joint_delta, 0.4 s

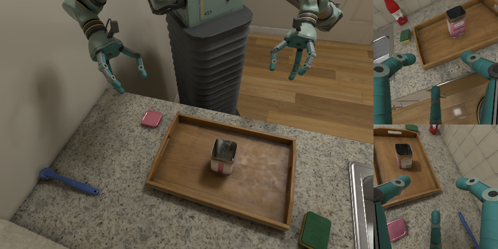R joints 131 4 94 129 54 126 92, 395 -471 321, 81 11 -57, 8 -99 -8, 80, tips 0 -54 147, 39 23 147, -39 23 147. L joints 60 32 -45 124 -149 89 -81, 528 21 234, 53 -64 -56, -69 -71 16, 79, tips 0 53 147, 39 -23 147, -39 -23 147. Torso joints 433. Camera 878 -477 730, -54 19 -82, 44 89 -8

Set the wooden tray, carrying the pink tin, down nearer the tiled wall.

R378582686497701561369482t500510499i488493498m512493498 L316475556430480189416484t500490499i489506498m511506498
